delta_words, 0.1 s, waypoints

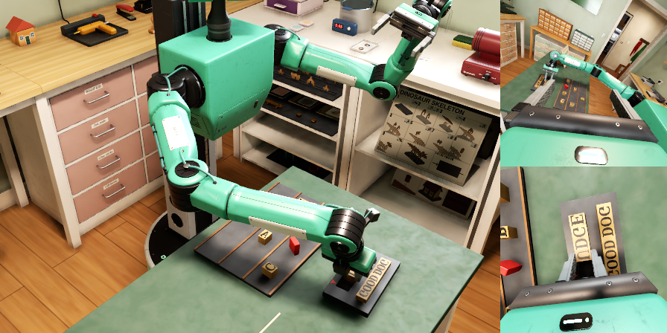R 239 928 874, 21 93 32, 83 0 -56, 29. L 374 534 1306, -64 22 -74, -76 -25 60, 110. Base. Camera 959, 0 58 81, 100 0 0

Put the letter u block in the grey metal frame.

R right 1 tipaway 0 open 14 L right 0 tipaway 0 B500500500
